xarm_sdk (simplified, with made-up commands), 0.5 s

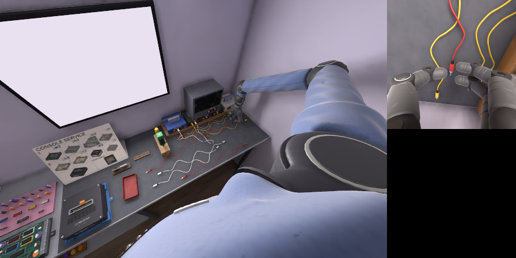R 644 -751 43, 0 -9 -100, 100 9 -1, 16, tips 0 -20 158, 15 18 160, -15 18 160. Base. Head -29 52. Camera 122 -48 925, 54 -29 -79, -48 -88 0
arm.set_servo_cartesian([643.6, -750.5, 42.7, -179.6, 5.0, 95.3])
arm.set_gripper_position(89)
arm.move_thumb(0.0, -20.1, 158.3)
arm.move_index(15.2, 18.4, 160.5)
arm.move_middle(-15.2, 18.4, 159.8)
base.move(0.0, 0.0, 0.0)
head.move(-28.6, 51.5)

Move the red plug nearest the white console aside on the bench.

arm.set_servo_cartesian([643.3, -751.2, 25.5, -179.6, 5.7, 93.6])
arm.move_thumb(0.0, -20.0, 158.3)
arm.move_index(15.2, 18.5, 160.4)
arm.move_middle(-15.2, 18.5, 159.7)
